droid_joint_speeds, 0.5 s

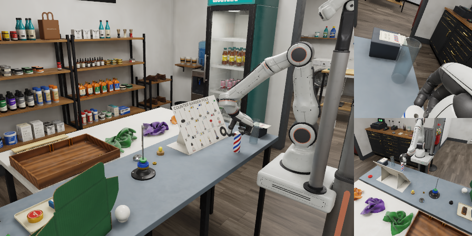R joints -10 4 130 -62 80 132, 446 -92 101, 20 -11 -97, -47 -88 1, 27, tips 23 33 155, 23 100 157, 9 62 105, -14 57 94, -31 56 85. Torso joints 530. Base. Camera -285 1297 714, 62 -72 -32, -75 -66 1

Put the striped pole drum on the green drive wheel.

[0.00, 0.01, 0.01, 0.00, -0.01, 0.01, 0.97, 0.001, 0.011, -0.004, 0.003, -0.016, -0.006, 0.000, -0.001, -0.008, 0.000, 0.001, -0.007, 0.001, 0.001, -0.006, 0.000, 0.000, 0.000, 0.000]
